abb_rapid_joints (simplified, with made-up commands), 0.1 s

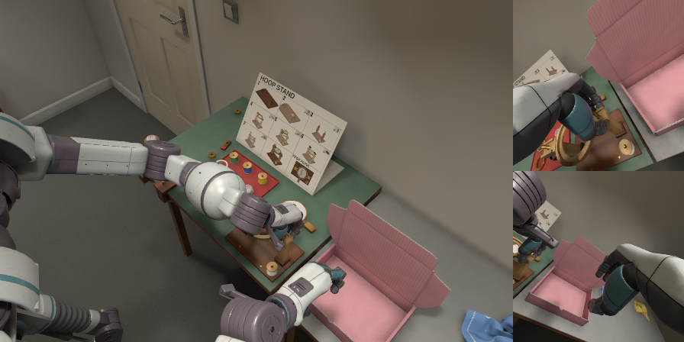R joints 69 78 -49 126 52 -48 34, 666 -324 324, 34 3 -94, 88 34 33, 56, tips 21 20 153, 30 96 155, 6 96 154. L joints 72 14 -63 100 16 -110 79, 711 -59 152, -2 4 -100, -92 -39 0, 28, tips 22 -33 153, 34 -81 154, 10 -81 155. Torso joints 508. Base. Camera 430 -628 1164, 22 62 -75, 93 -36 -3
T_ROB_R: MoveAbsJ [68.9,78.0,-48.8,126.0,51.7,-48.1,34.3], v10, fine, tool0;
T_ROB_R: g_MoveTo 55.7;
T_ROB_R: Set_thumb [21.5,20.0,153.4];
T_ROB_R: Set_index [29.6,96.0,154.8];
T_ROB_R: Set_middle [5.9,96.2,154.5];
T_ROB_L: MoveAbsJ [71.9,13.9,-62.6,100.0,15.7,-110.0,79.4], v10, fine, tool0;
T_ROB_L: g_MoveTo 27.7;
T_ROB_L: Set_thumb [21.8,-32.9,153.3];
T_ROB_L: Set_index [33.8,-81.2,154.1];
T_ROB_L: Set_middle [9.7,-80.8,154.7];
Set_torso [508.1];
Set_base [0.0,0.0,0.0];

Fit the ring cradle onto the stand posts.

T_ROB_R: g_MoveTo 55.4;
T_ROB_R: Set_thumb [21.5,20.2,153.4];
T_ROB_R: Set_index [29.6,96.2,154.8];
T_ROB_R: Set_middle [5.9,95.7,154.5];
T_ROB_L: g_MoveTo 13.0;
T_ROB_L: Set_thumb [23.3,-48.9,148.8];
T_ROB_L: Set_index [33.3,-74.7,152.1];
T_ROB_L: Set_middle [8.2,-71.3,150.7];
